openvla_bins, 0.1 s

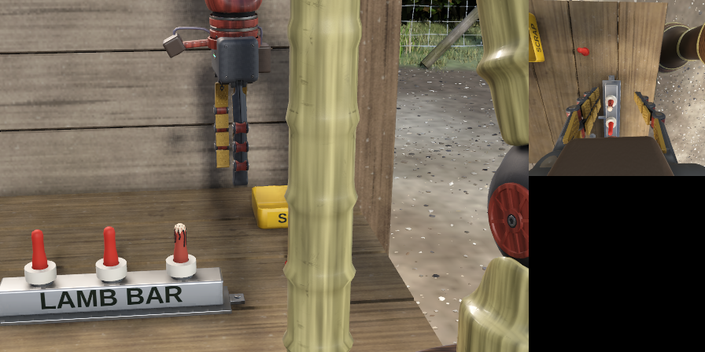R -40 -19 1218, 0 95 32, 17 31 -93, 71. Camera 604, 0 -95 -33

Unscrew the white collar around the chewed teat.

116 135 132 127 160 138 115
